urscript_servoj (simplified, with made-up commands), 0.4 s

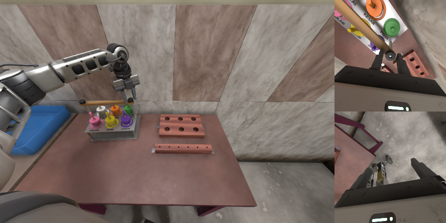R joints 106 101 -94 129 -85 101 -131, 270 -400 1053, 0 0 -100, -34 -94 0, 110. L joints 82 53 -78 83 -95 95 -97, 501 327 1007, 0 0 -100, 81 -59 0, 35. Torso joints 461. Base. Camera 120 23 1340, 70 21 -68, 28 -96 0
right: servoj([1.8588, 1.7696, -1.6403, 2.2569, -1.4780, 1.7676, -2.2940])
right: rq_move(0)
left: servoj([1.4360, 0.9328, -1.3656, 1.4560, -1.6600, 1.6609, -1.6867])
left: rq_move(173)
set_torso([0.461])
set_base([0.000, 0.000, 0.0000])

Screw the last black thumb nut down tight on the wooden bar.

left: servoj([1.4149, 0.9313, -1.3331, 1.4559, -1.6726, 1.6722, -0.8543])
set_base([0.000, 0.000, -0.0002])
